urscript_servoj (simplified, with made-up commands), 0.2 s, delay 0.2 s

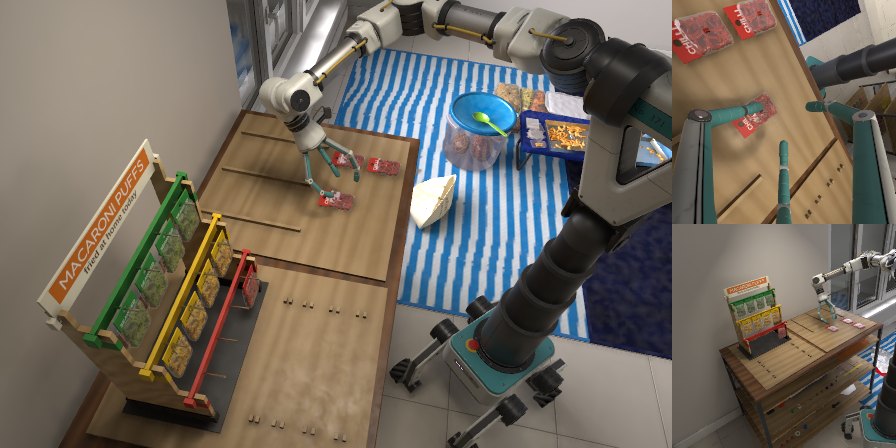R joints 45 81 -62 92 109 -92 -67, 332 -500 115, -37 39 -84, 33 90 28, 75, tips 0 -43 199, 38 22 199, -38 22 199. Torso joints 441. Base. Camera 844 189 1020, -37 -50 -79, -83 55 4
servoj([0.7837, 1.4079, -1.0771, 1.6001, 1.9058, -1.6138, -1.1733])
rq_move(146)
set_thumb([0.000, -0.043, 0.199])
set_index([0.038, 0.022, 0.199])
set_middle([-0.038, 0.022, 0.199])
set_torso([0.441])
set_base([0.000, 0.000, 0.0000])

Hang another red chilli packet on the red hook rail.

servoj([0.7581, 1.3468, -1.1492, 1.4744, 1.8998, -1.5712, -1.2724])
set_thumb([0.000, -0.044, 0.199])
set_middle([-0.038, 0.021, 0.199])
set_base([0.000, 0.000, 0.0001])
